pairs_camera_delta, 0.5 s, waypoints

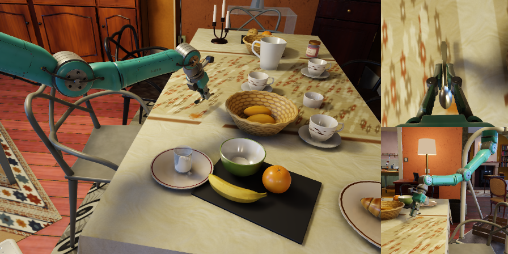R 61 -133 1211, 32 49 81, 78 35 -51, 8. Camera 595, 2 -84 -54

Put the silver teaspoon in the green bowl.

position x=+22 y=-6 z=-99 rotation rx=+1.5 ry=+16.2 rz=+7.9 grip=-8
